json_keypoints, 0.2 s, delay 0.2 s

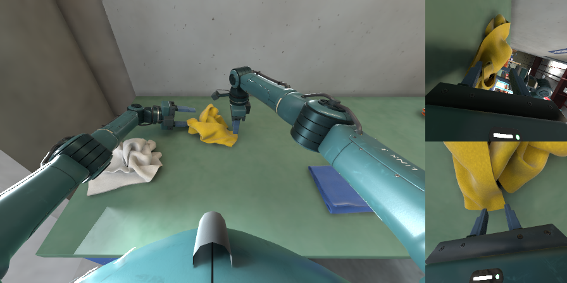R 632 -93 844, 0 0 -100, 100 -2 0, 36. L 677 91 861, 28 -92 -27, 8 -26 96, 60. Base. Head 0 45. Camera 110 0 1285, 71 0 -71, 0 -100 0
{"right": {"points": [632.2, -92.5, 964.3, 603.6, -92.2, 844.4, 659.8, -93.2, 844.2]}, "left": {"points": [644.0, 201.9, 894.2, 680.5, 80.9, 899.6, 674.3, 101.8, 823.1]}, "base": [0.0, 0.0, 0.000], "head": [-0.001, 0.787]}

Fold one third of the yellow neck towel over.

{"right": {"points": [632.4, -92.7, 964.5, 603.8, -92.4, 844.7, 659.9, -93.3, 844.4]}, "left": {"points": [641.3, 210.3, 898.4, 677.0, 91.8, 894.8, 672.1, 107.8, 836.0]}, "head": [-0.001, 0.786]}
